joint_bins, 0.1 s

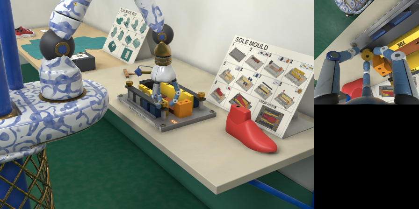R joints 1 27 -20 128 20 27 -59, 394 -114 914, 0 0 -100, 93 37 0, 39, tips 0 -27 147, 24 14 146, -24 14 146. Torso joints 592. Base. Camera -317 -1254 1487, 47 79 -40, 85 -52 -1

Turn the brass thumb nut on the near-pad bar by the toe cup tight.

135 127 136 128 120 127 91 70 128 128 128 128 128 128 128 128 128 128 128 128 128
